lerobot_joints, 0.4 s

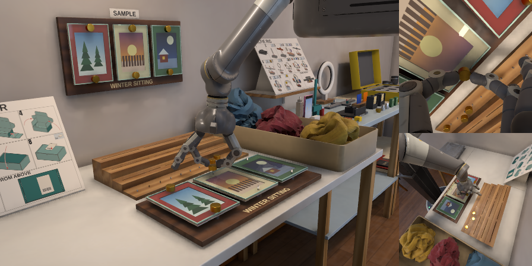R joints 64 80 42 115 84 -44 -135, 466 -149 60, 9 4 -100, 93 36 9, 17, tips 0 -23 158, 30 104 172, 0 18 160, -30 103 172. Torso joints 986. Camera 16 666 401, 50 -83 -25, -86 -51 -3
{"j1.pos": 64.5, "j2.pos": 79.8, "j3.pos": 42.0, "j4.pos": 114.8, "j5.pos": 84.5, "j6.pos": -43.9, "j7.pos": -134.8, "grip.pos": 11, "thumb_x.pos": 0.0, "thumb_y.pos": -22.8, "thumb_z.pos": 157.8, "index_x.pos": 30.3, "index_y.pos": 104.0, "index_z.pos": 171.6, "middle_x.pos": 0.0, "middle_y.pos": 17.8, "middle_z.pos": 160.4, "ring_x.pos": -30.3, "ring_y.pos": 102.9, "ring_z.pos": 172.4, "t1.pos": 986.4}

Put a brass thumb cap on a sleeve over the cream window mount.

{"j1.pos": 64.0, "j2.pos": 81.0, "j3.pos": 41.2, "j4.pos": 113.8, "j5.pos": 83.2, "j6.pos": -43.4, "j7.pos": -134.4, "grip.pos": 1, "thumb_x.pos": 0.0, "thumb_y.pos": -19.6, "thumb_z.pos": 156.3, "index_x.pos": 30.3, "index_y.pos": 103.6, "index_z.pos": 171.8, "middle_x.pos": 0.0, "middle_y.pos": 12.2, "middle_z.pos": 157.5, "ring_x.pos": -30.3, "ring_y.pos": 102.5, "ring_z.pos": 172.6, "t1.pos": 986.4}
